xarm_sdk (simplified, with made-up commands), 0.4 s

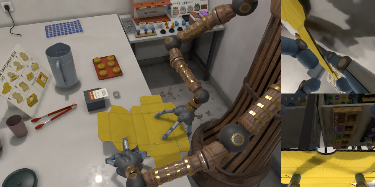R 534 20 724, 52 -2 -85, 63 68 37, 195, tips 0 -110 179, 109 0 179, -1 111 179, -112 1 178. L 840 157 805, 1 -85 -52, 7 52 -85, 15, tips 0 1 179, 34 0 132, 0 -34 132, -34 0 132. Base. Camera 919 798 1836, -18 -70 -69, -97 25 0
right.set_servo_cartesian([534.2, 19.9, 724.3, 156.3, 21.5, 128.0])
right.set_gripper_position(850)
right.move_thumb(0.0, -109.9, 178.8)
right.move_index(109.5, 0.0, 179.0)
right.move_middle(-1.2, 110.9, 178.5)
right.move_ring(-112.0, 1.2, 177.9)
left.set_servo_cartesian([839.7, 156.7, 805.1, -121.4, 3.7, 178.7])
left.set_gripper_position(65)
left.move_thumb(0.0, 0.8, 179.1)
left.move_index(34.0, -0.3, 132.4)
left.move_middle(-0.2, -33.8, 131.9)
left.move_ring(-34.2, 0.2, 132.4)
base.move(0.0, 0.0, 0.0)

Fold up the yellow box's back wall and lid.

right.set_servo_cartesian([533.4, 19.5, 719.7, 157.9, 20.6, 128.4])
right.set_gripper_position(808)
right.move_thumb(0.0, -109.6, 178.9)
right.move_index(109.4, 0.0, 179.0)
right.move_middle(3.3, 105.8, 179.7)
right.move_ring(-103.8, -4.0, 181.0)
left.set_servo_cartesian([807.9, 157.1, 855.8, -110.8, 11.5, 171.3])
left.set_gripper_position(57)
left.move_thumb(0.0, -0.8, 178.3)
left.move_index(34.7, -0.5, 132.7)
left.move_middle(0.0, -34.4, 132.8)
left.move_ring(-34.3, 0.2, 132.3)
base.move(-0.1, 0.0, 0.0)
